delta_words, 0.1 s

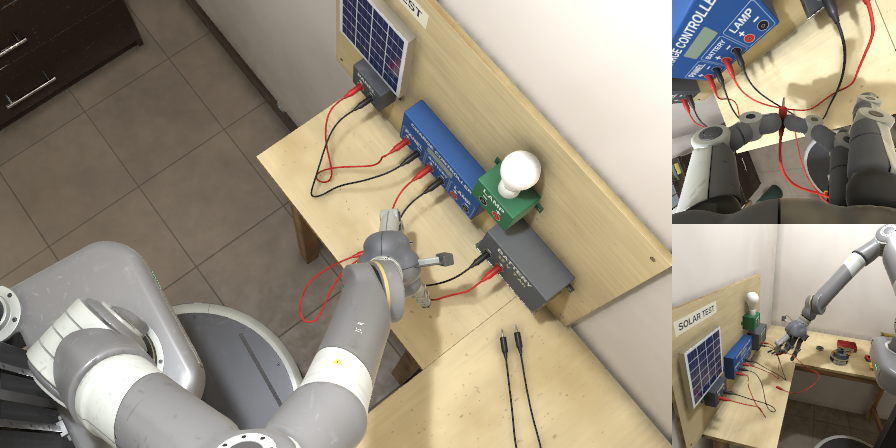R 107 1223 344, 22 85 48, 15 45 -88, 3, tips 0 -16 159, 30 103 173, 0 10 162, -30 95 176. Base. Camera 1388, 0 95 30, 100 0 0

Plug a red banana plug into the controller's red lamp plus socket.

R right 7 up 6 away 3 tipaway 9 ccw 2 tipright 1 close 3t500523484i500505497m500467473r500500500 B500500500
